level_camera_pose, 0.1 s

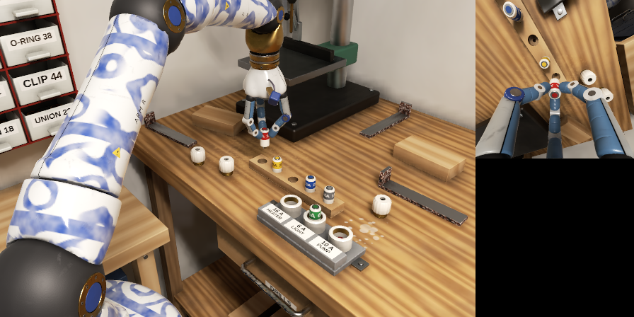R 43 456 847, 0 100 0, -93 0 36, 16, tips 0 -16 146, 14 8 146, -14 8 147. Base. Camera 1445, -2 53 85, 100 4 0
R511614462500600500407500536016t500500500i500500500m500500500 B500500500

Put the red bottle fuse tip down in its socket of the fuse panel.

R515609452500600500407500536001t500507497i490494495m510493494
